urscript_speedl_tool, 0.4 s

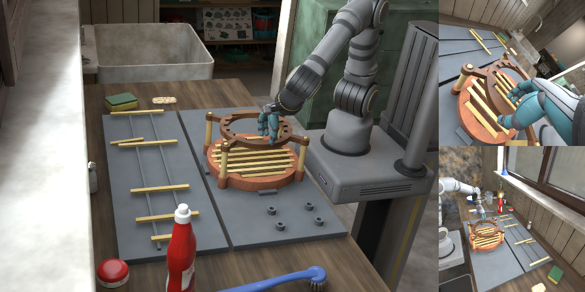R 164 614 1099, 0 100 -2, -33 2 94, 35, tips 13 16 104, 20 64 106, 6 63 105. Base. Camera 779, 3 51 86, 100 -6 0

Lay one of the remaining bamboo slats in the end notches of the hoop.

speedl(in_tool([0.000, 0.000, 0.000, 0.00, 0.00, 0.00]), a=5)
rq_move(87)
set_thumb([-0.001, -0.056, 0.000])
set_index([-0.013, 0.056, 0.000])
set_middle([-0.002, -0.066, -0.080])
set_base([0.000, 0.000, 0.000])
